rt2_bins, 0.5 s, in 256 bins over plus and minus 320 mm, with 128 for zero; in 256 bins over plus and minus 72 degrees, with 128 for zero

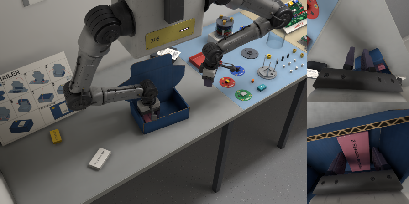R -28 -39 841, 0 0 -100, -8 -100 0, 70. L 27 259 968, 0 0 -100, 65 -76 0, 20. Base. Camera 1056 -610 2151, -62 34 -70, 50 87 -2

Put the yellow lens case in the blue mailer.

0 130 120 164 128 128 122 66 128 128 128 128 128 128 200 128 128 128
